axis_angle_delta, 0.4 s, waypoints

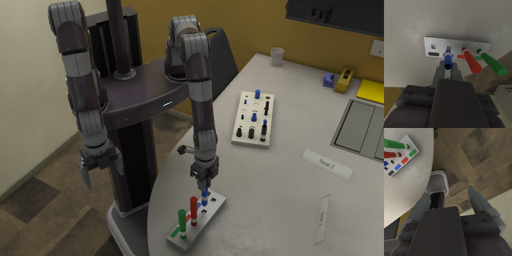R 342 -264 318, 0 0 -100, 0 -100 0, 94. L 442 42 178, -2 0 -100, 29 -96 -1, 18. Base. Camera 1148 -443 1184, -64 40 -65, 54 84 -1

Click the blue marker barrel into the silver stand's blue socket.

right position: 0.0 0.0 0.0; rotation: -1.00 0.04 -0.01 0.1
left position: -0.1 0.0 -2.6; rotation: -0.09 -0.02 1.00 4.6; gripper: 0.0
base: 0.0 0.0 0.0
